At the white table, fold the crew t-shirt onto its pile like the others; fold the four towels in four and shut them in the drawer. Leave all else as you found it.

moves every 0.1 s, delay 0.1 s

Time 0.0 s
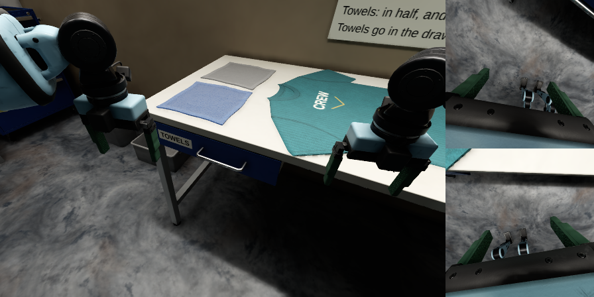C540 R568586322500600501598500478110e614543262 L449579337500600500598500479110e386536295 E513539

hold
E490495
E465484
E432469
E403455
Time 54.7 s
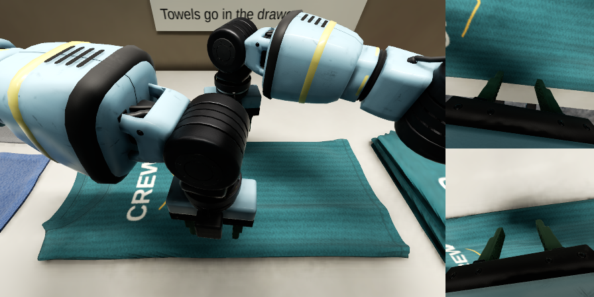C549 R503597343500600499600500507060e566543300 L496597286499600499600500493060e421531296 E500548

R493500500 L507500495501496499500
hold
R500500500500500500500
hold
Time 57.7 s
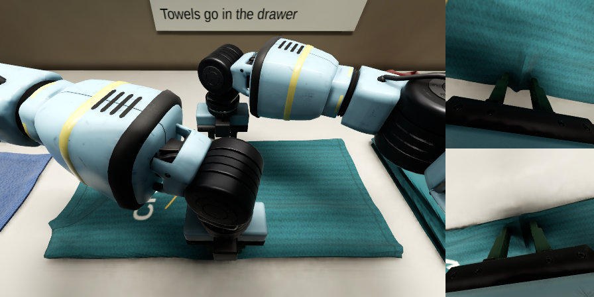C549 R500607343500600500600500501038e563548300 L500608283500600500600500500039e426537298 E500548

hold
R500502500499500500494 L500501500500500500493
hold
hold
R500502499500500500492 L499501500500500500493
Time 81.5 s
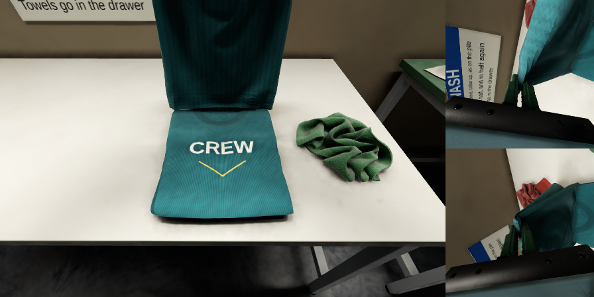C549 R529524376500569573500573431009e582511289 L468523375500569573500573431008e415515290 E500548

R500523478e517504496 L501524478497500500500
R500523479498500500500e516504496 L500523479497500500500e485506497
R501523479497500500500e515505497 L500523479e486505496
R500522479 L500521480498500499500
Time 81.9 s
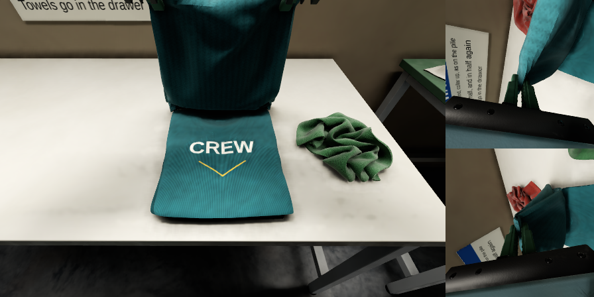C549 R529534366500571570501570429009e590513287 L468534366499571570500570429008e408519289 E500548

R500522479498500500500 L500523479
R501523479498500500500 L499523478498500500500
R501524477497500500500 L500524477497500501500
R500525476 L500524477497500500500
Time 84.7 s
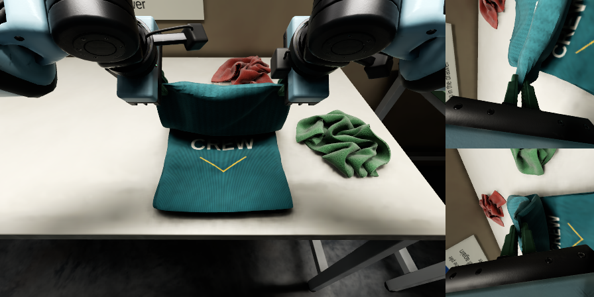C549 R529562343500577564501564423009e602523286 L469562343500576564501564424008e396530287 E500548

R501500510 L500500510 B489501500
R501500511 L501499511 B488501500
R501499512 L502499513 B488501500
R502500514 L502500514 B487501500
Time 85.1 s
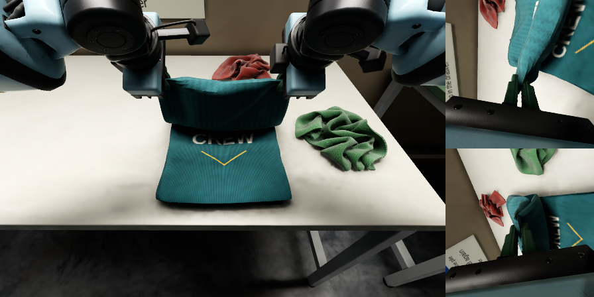C549 R529562348500577564501564423009e602525287 L469562348500577564501564423008e397530288 E500548

R502500515 L502500514 B486501500
R501500514e495498502 L501500514 B485502500
R501499514 L501500515 B484502500
R501499515 L501500515 B484502500
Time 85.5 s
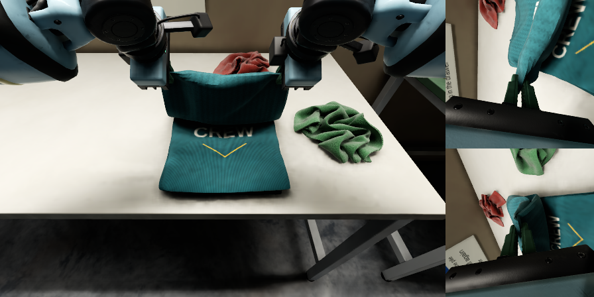C549 R530562354500577564501564423009e600525288 L470562354499577564501564423008e400531290 E500548

R502500516 L502500516e507499503 B484502500
R502501517 L502500517e508497503 B484502500
R501500517 L502499517 B483502500
R501500516 L502499516 B483501500
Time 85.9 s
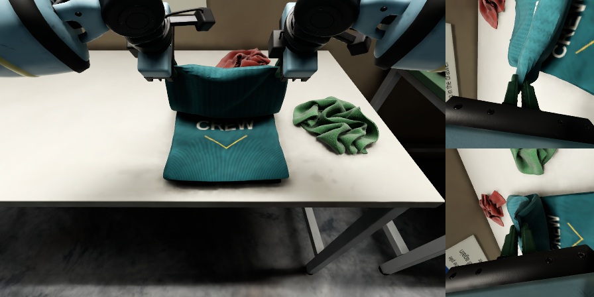C549 R531562362500577564501564423009e598526290 L471562361500577564501564423008e403531291 E500548

R502499516 L502500516 B483501500
R503500517 L503500516 B483502500
R502500517 L502500517 B484502500
R500500516 L501499517 B484502501
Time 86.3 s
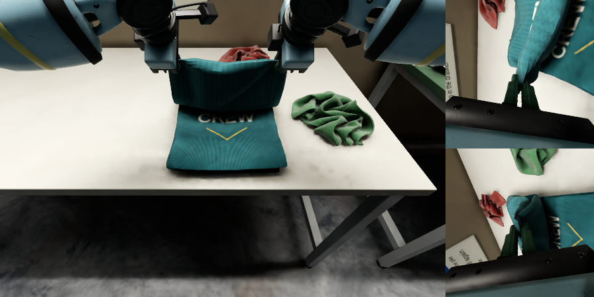C549 R532562369500577564501564423009e595527291 L472562368500577564501564423008e407531293 E500548

R501500516 L501499516 B484502501
R502500516e492499503 L502500515 B484502500
R501499514 L502500514 B485501500
R502499514 L501500514 B486501500
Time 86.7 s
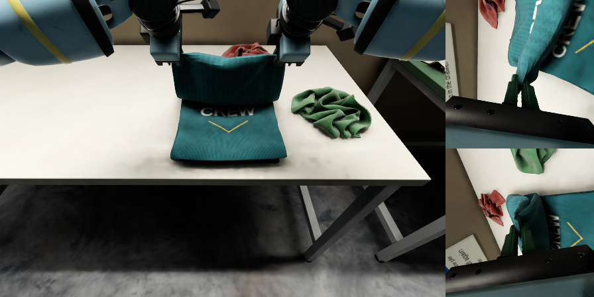C549 R532562376500577564501564423009e592528293 L472562375500577564501564423008e412532295 E500548

R502501514 L502500513 B487502500
R501500513 L501500513 B488502500
R500500511 L501500512 B488501500
R501500510 L502500511 B489501500
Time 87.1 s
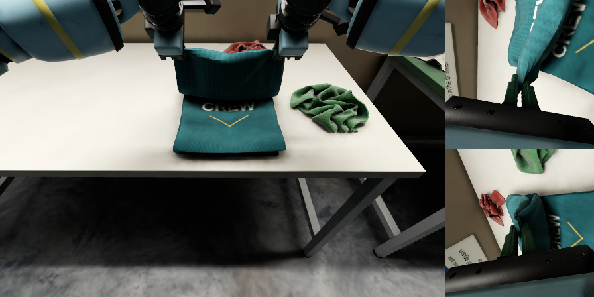C549 R533562381500577564501564423009e589528294 L473562381500577564501564423008e416533296 E500548

R502500509 L502500509 B490501500
R501500509 L501500508 B491501500
R500501508 L500500508 B492501500
R500500506 L501499506 B494501500
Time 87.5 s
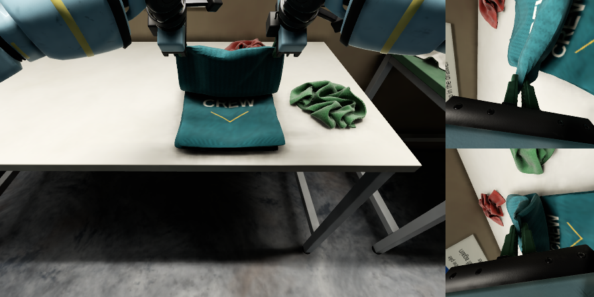C549 R533562385500577564501564423009e586529295 L473562385500577564501564423008e419533297 E500548

R501499505 L501500505 B495500500
R501500505 L500500504 B496500500
L500500503
R500500501 B499500500
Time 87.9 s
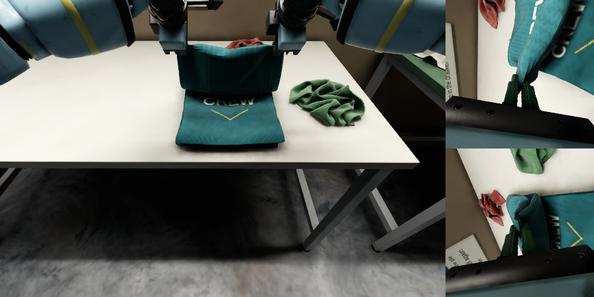C549 R533562387500577564501564423009e584530295 L473562387500577564501564423008e421533297 E500548

hold
hold
hold
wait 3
R500505495 L500505495
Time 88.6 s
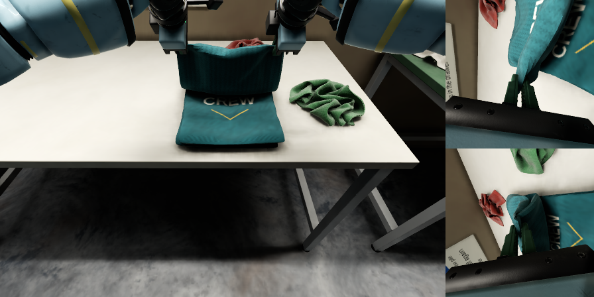C549 R533562388500577564501564423009e584530295 L473562387500577564501564423008e422533297 E500548

R500510490499501501500 L500510491499501500500
R501514486 L500515487
R501517483499500500500 L501517484499500500500
R501520481 L501520481499500500500
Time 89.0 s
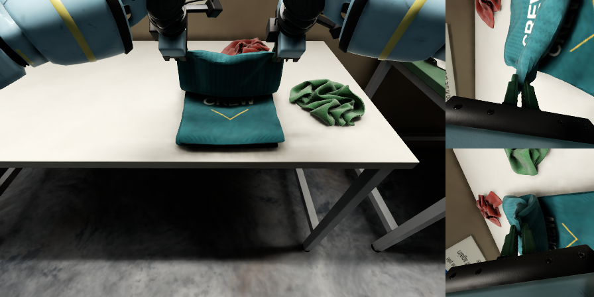C549 R533566384500577564500564423009e587531295 L474566384500577564500564423008e418535296 E500548

R500521480498500500500 L501520480498500500500
R501521479 L500522478
R501522478498500500500e513505496 L500522478498500500500
R501522478e512504495 L500522478
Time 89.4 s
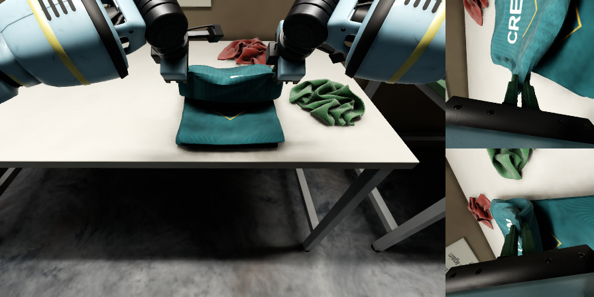C549 R534574375500578562500562422009e593535293 L474575375500578562500562422008e412539295 E500548

R500520478499500500500e512505495 L500521478498500500500
R500519479498500500500 L500519480
R500517481 L500517481
R500515482498500500500 L500516482498500500500
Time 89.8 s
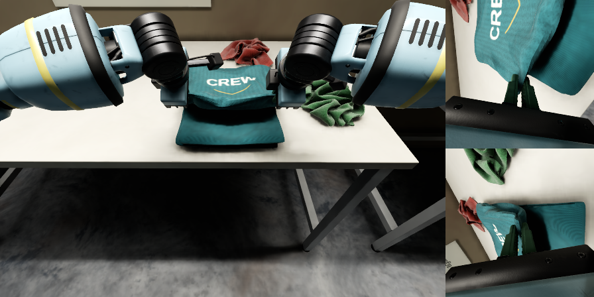C549 R534584366500579561500561421009e598538291 L474584366500579561500561421008e407543294 E500548

R500513482 L500514482
R500513482498500500500 L500513482498500500500e492502497
R500514482e506502497 L500513482
R500512483 L500511483
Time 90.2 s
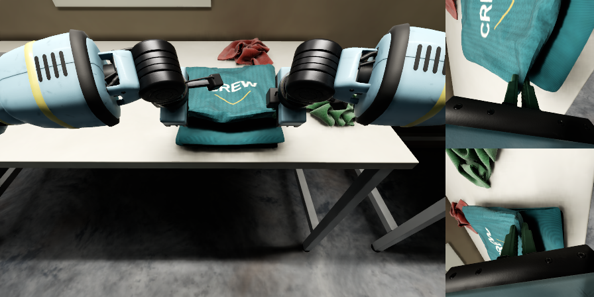C549 R534590358500581559500559419009e601540290 L474590358500581559500559419008e404546293 E500548

R500511483499500500500 L500512483498500500500
R500511484498500500500 L500511485
R500509487e505509498 L500509487
R500507490499500500500e503512499 L500507489
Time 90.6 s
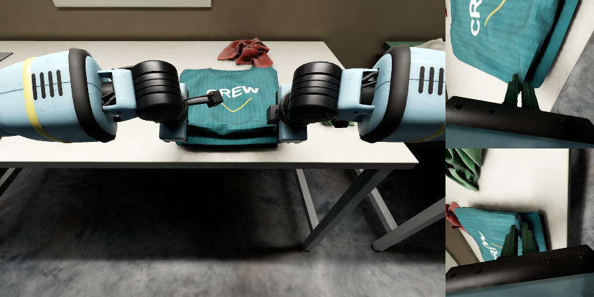C549 R534595351500581558500558419009e604542289 L474595351500582558500558418008e402548292 E500548

R500506491e503511499 L500506491499501500500
R500504495499500500495e502506499 L500504495
R500503498499500500495
hold
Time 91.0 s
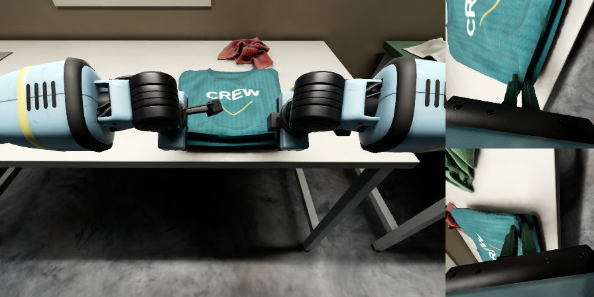C549 R534597348500581558500558419009e605545288 L474597348501581558500558419009e401548292 E500548

hold
R500503499
hold
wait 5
R500502498499500500510 L500501499499500500504
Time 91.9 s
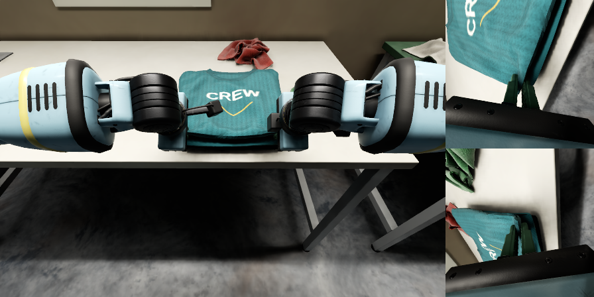C549 R534597348500581558500558419008e605546288 L474597348501581558500558419009e401549292 E500548

R500500498499500500519e500505500 L500499499499500500517
R500498498e500505500 L499498498
R500496498499500500503 L499497497499499501504
R501491496 L498493495
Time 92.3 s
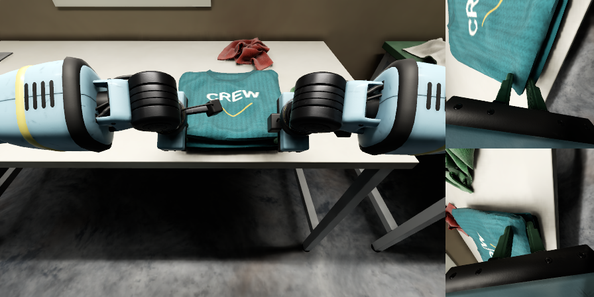C549 R534596347500582558500558418030e605547288 L474596347500582558500558418029e401548291 E500548

R504488493499500500500 L498489493499500500503
R506486490 L496486491
R508485489498500500505 L495484490499500500500
R509485490 L494485490498500500500
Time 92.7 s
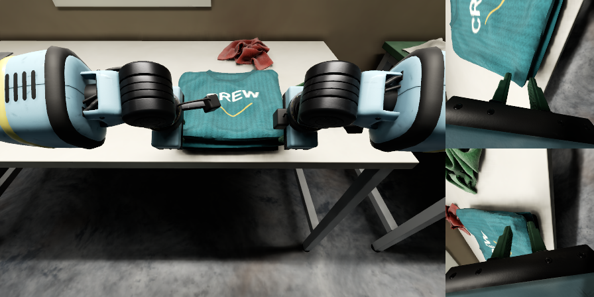C549 R536591343500582557500557418034e607545287 L473591343500583556500556417032e399546291 E500548

R511486491498500499500 L493486491498500500504
R512489492497498499500 L491489492497499499500
R514491494496497498504 L488491494497498498500
R517493495496495497500e512492490 L484492495496495497500
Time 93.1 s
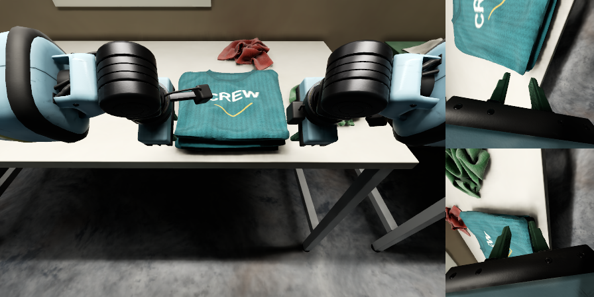C549 R541585340500585553502553415039e612542284 L469586340500585553502553415036e396543289 E500548

R519494496495492495500e513491488 L481493496495493496503e487496492
R523493496494489494500 L478494496494491495500e485496490
R525493496494487493503 L476493497494489495500e484496489
R526495496494485493500 L474495496493488494500e483500488
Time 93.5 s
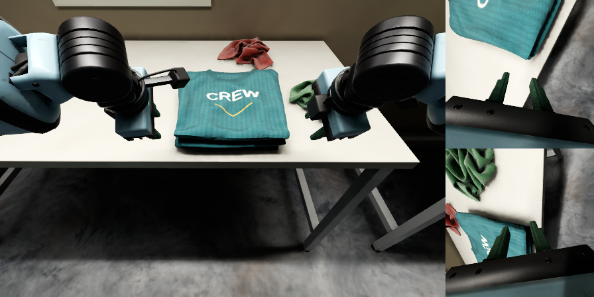C549 R550582337500588547517546413042e617539279 L461582337500588547515546413039e390541285 E500548

R525495497494484493500 L474495497493487494503e484499488
R525495497493484493500 L474496497493487494500
R524495498493484493500 L475495498494486495500
R524497498494484493500 L475497498494486495500
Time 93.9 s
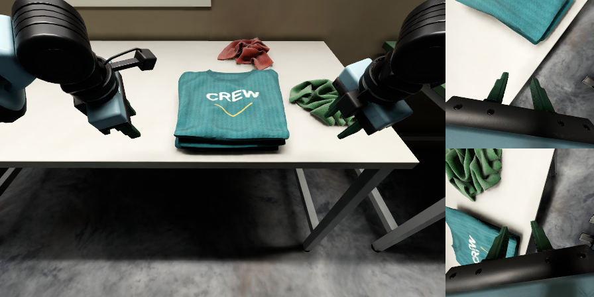C549 R561580336499593538542535416042e623537273 L449580336500593538535535413042e383541280 E500548

R524497498494484494504 L475496498494487495503
R523497497494483494500 L474497498493486496500
R523496498494483495500 L475497498493486496500
R523496498494483495500 L476497498494486496500
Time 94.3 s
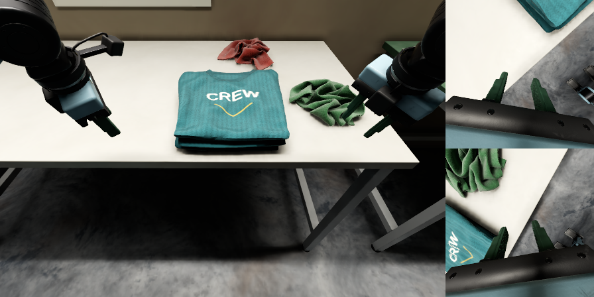C549 R571579335500596529564522427046e627537269 L438579335500596529555524420045e378541275 E500548

R523497498494484495503 L476497498494486497503
R521497498495485496500 L478497498495487497500
R518498499495486497500e503497495 L480497499495489498500e493496492
R515498499496489498500e502495496 L484498499496491499500
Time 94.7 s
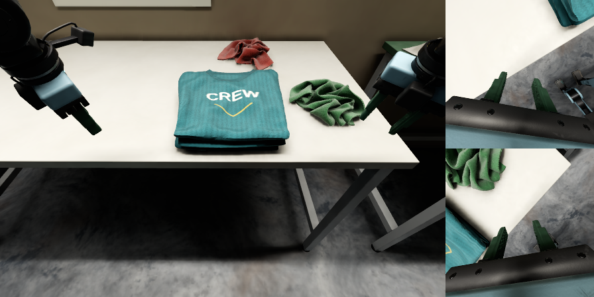C549 R580577334500598521581513443049e629537266 L428577334500598521571515431048e374542271 E500548

R511498499497492498500e502499497 L488498499497493499500
R506499499e500500500
R502500500 L498499500500499500503
R500500500500499500500 L500500500500500500500
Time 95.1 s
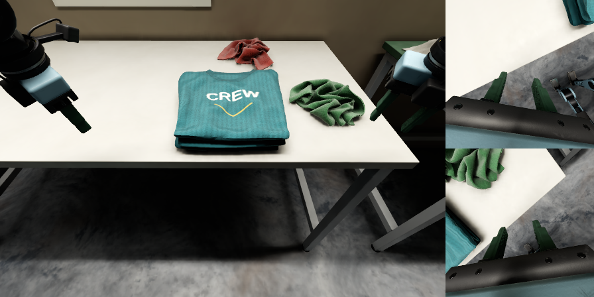C549 R584577334500599517586509450049e630537264 L424577334500598517577511437048e373541270 E500548

R500501500
R500500500500500500500
hold
hold
B502499500
